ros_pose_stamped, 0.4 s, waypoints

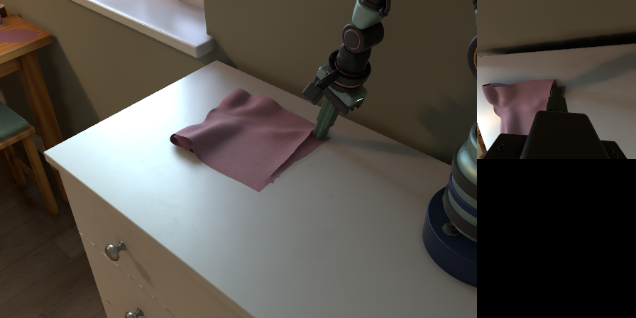R 205 -270 966, 20 -26 -95, -57 76 -33, 0. Camera 334 549 1573, 2 -78 -63, -100 1 -5
pose: {position: {x: 0.2052, y: -0.2702, z: 0.9659}, orientation: {x: -0.312, y: 0.936, z: -0.156, w: 0.053}}
gripper: {position: 0.0000}

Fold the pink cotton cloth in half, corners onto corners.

pose: {position: {x: 0.2026, y: -0.2761, z: 0.9629}, orientation: {x: -0.305, y: 0.937, z: -0.162, w: 0.052}}
